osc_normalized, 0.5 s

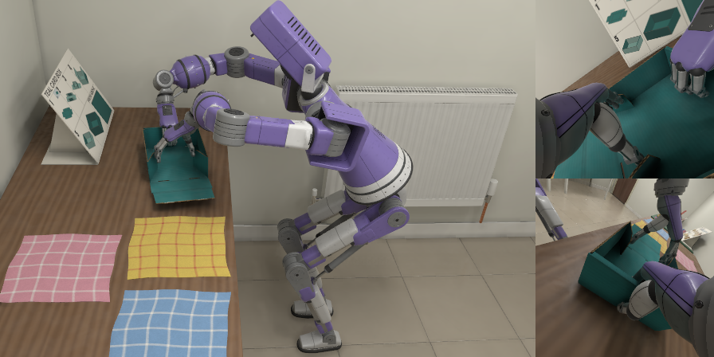R 586 -190 26, 0 -2 -100, -16 99 -2, 4, tips 15 39 123, 20 57 124, 4 57 124, -12 58 122. L 566 -26 63, -1 0 -100, -99 -14 1, 96, tips 17 10 123, 21 -108 123, 4 -106 125, -13 -107 122. Base. Camera 471 1662 1051, -11 -84 -54, -99 9 6

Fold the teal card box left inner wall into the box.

[0.000, 0.000, 0.000, 0.000, 0.000, 0.000, 1.00, 0.000, 0.000, 0.000, 0.000, 0.000, 0.000, 0.000, 0.000, 0.000, 0.000, 0.000, 0.000, 0.001, -0.013, 0.003, 0.000, 0.000, 0.000, -1.00, -0.017, -0.003, -0.006, -0.002, 0.017, 0.000, 0.000, 0.000, 0.000, 0.000, 0.000, 0.000, 0.000, 0.000, 0.000]
